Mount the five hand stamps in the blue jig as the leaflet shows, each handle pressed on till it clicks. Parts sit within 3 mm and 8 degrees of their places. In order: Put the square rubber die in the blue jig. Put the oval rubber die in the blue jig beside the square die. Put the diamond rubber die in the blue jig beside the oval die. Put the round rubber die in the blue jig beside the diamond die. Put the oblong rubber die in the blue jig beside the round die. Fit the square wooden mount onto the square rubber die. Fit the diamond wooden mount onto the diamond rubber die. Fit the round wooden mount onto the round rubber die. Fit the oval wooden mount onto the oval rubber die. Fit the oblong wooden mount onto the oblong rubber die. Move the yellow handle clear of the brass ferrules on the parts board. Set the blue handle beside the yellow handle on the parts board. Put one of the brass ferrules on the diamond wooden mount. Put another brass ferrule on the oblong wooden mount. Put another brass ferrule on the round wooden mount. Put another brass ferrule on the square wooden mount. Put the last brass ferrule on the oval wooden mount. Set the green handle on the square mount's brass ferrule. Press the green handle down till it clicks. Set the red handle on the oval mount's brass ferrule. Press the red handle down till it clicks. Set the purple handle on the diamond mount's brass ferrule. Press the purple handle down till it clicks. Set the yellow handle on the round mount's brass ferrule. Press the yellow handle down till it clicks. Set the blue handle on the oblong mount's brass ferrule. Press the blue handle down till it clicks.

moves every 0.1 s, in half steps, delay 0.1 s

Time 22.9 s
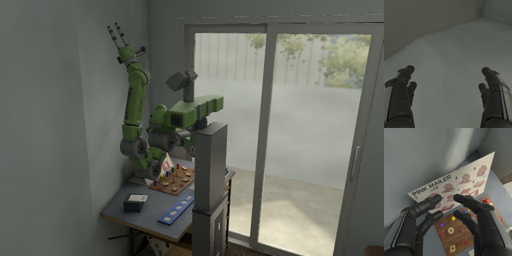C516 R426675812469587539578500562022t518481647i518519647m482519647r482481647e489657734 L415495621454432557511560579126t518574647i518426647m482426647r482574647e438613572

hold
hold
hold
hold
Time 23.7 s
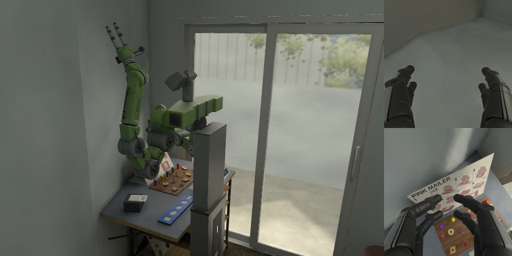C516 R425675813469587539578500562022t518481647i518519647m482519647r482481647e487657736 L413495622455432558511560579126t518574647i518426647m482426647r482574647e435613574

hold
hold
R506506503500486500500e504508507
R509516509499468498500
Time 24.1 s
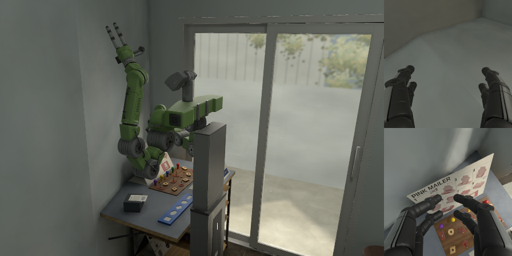C516 R426674813469587539578500562022t518481647i518519647m482519647r482481647e487657736 L414495621455432558511560579126t518574647i518426647m482426647r482574647e436613574

R514526513498454496500
R519532514496444497500
R524536514496440497500
R524536514498438496500
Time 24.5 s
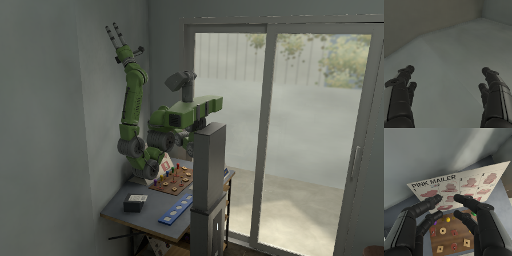C516 R428680815460588527556500583022t518481647i518519647m482519647r482481647e489658740 L413495621455432558511560579126t518574647i518426647m482426647r482574647e435613574

R524536514500438496500
R524536514500438496500
R521536514500438496500
R523536513500438496500
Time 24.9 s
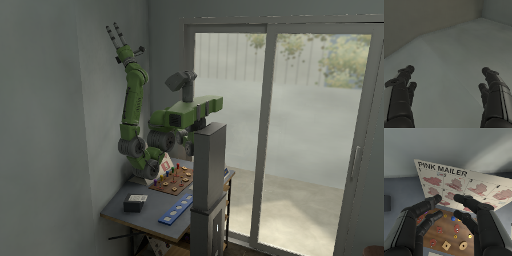C516 R432688817455589506513500599022t518481647i518519647m482519647r482481647e491658748 L414495622455432558511560579126t518574647i518426647m482426647r482574647e435613574

R526534513500438496500
R527534512501438497500
R531534510503438496500
R534536511503438496500
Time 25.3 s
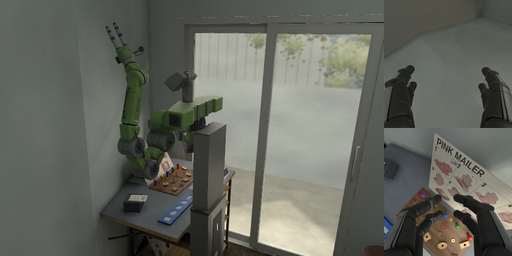C516 R437695820460590486467500594022t518481647i518519647m482519647r482481647e489655758 L413495622455432558511560579126t518574647i518426647m482426647r482574647e435613574

R536536512503438496500
R539536513504438498500
R542536514504438498500
R544536514504438498500
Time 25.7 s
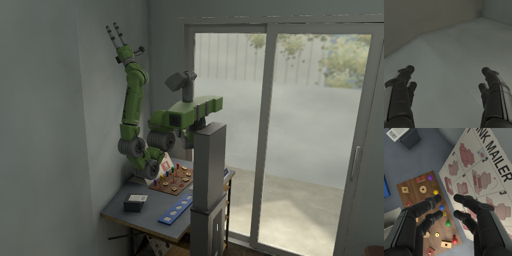C516 R445704822472591471428500569022t518481647i518519647m482519647r482481647e488652768 L414495622455432558511560579126t518574647i518426647m482426647r482574647e436613574

R546536513504438498500
R549534514504438498500
R552534515504440498500
R554536516504438500500e497502520
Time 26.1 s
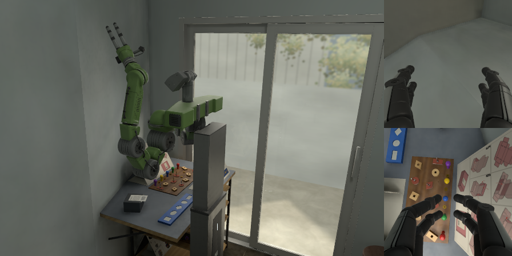C516 R455712825488592463405500530022t518481647i518519647m482519647r482481647e487652776 L413495622455432558511560579126t518574647i518426647m482426647r482574647e436613574

R557536517503438501500
R560536517502438499500
R561536519502438499500
R562536521502438499500
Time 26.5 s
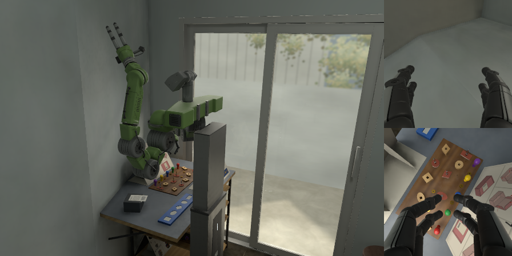C516 R467720829505592462401499485022t518481647i518519647m482519647r482481647e487654780 L414495622455432558511560579126t518574647i518426647m482426647r482574647e436613574

R564536522504438498500
R566538521504438500500
R569538522503436501500
R569536522502436499500
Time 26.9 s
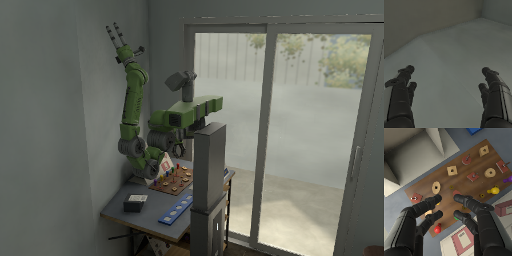C516 R481728834522592468418499442022t518481647i518519647m482519647r482481647e489661780 L413495622455432558511560579126t518574647i518426647m482426647r482574647e436613574

R565536523502438499500
R565538523502438499500
R566538525504436498500
R566538525504436498500
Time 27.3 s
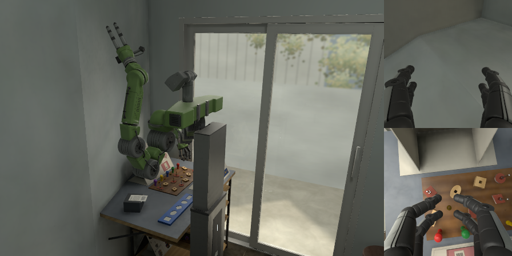C516 R496736839533592480453498412022t518481647i518519647m482519647r482481647e492669777 L414495622455432558511560579126t518574647i518426647m482426647r482574647e435613574

R564538524504438498500
R563536523504440500500
R552530520504450500500
R541524516504464498500
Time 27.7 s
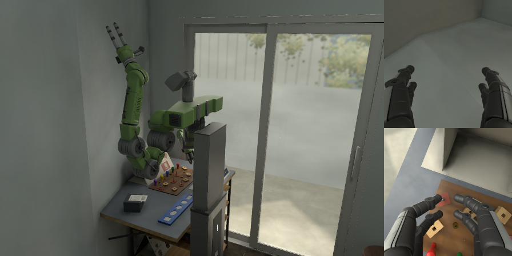C516 R509744845539592497496499400022t518481647i518519647m482519647r482481647e498678771 L414495622455432558511560579126t518574647i518426647m482426647r482574647e435613574

R524514510502480499500
R508504502503492501500
hold
hold
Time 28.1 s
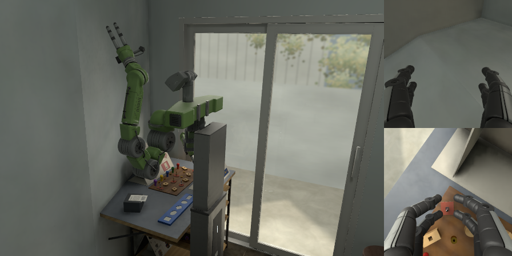C516 R515748848539592505514499401022t518481647i518519647m482519647r482481647e501680769 L414495622455432558511560579126t518574647i518426647m482426647r482574647e435613574

hold
hold
R501500497
R499500498
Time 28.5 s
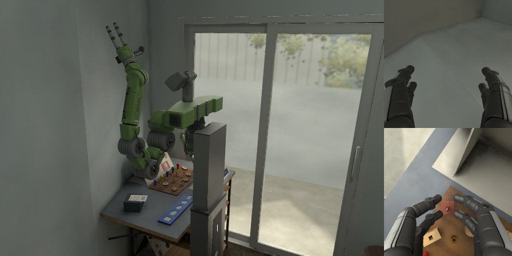C516 R515748848539592505514500401022t518481647i518519647m482519647r482481647e501681769 L414495622455432558511560579126t518574647i518426647m482426647r482574647e435613574

R499498498
hold
hold
hold
R504516500e500478509
